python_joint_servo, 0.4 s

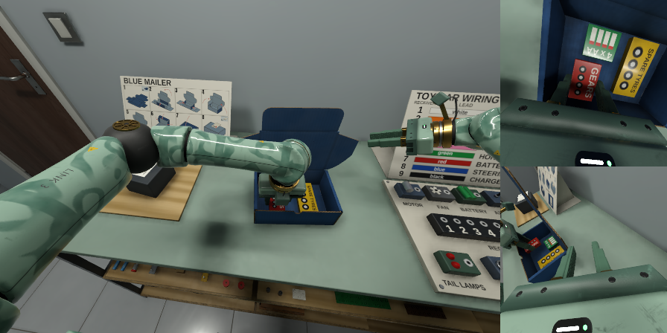R joints 73 51 -57 66 145 -74 -47, 645 -283 990, 36 79 -49, 91 -42 -1, 31. L joints 91 8 -97 91 100 -99 124, 484 -22 859, 19 2 -98, 13 -99 0, 44. Torso joints 282. Base. Head 8 46. Camera 169 11 1319, 69 10 -72, 14 -99 0
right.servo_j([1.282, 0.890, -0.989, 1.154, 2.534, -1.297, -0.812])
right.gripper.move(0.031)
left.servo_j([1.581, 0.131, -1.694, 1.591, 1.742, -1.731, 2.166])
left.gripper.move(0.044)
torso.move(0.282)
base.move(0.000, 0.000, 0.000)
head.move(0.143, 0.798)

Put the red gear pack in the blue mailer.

left.servo_j([1.510, 0.118, -1.722, 1.549, 1.643, -1.677, 2.139])
left.gripper.move(0.039)
